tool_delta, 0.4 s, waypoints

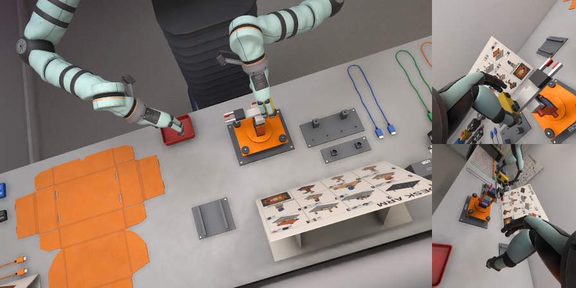R -269 883 371, 0 100 0, 95 0 -30, 60, tips 12 3 105, 20 75 105, 5 75 106. L -2 867 421, 11 99 5, -27 -2 96, 61, tips 13 -2 104, 20 -76 106, 5 -76 105. Base. Camera 1124, -14 93 33, 99 15 0

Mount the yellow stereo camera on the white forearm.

R500500500500500500501t500500500i500500500m500501500 L493501485500500503501t500500500i500500500m500500500 B500500500
